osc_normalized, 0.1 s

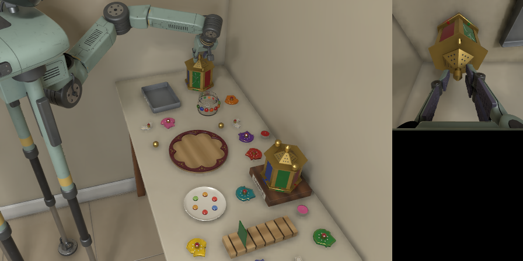R 850 -58 931, 27 50 -82, -88 47 0, 34. Base. Camera -213 -1068 1775, 54 52 -66, 70 -71 2

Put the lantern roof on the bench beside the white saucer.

[-0.003, -0.002, -0.001, 0.000, 0.000, 0.000, 0.86, 0.000, 0.000, 0.000]
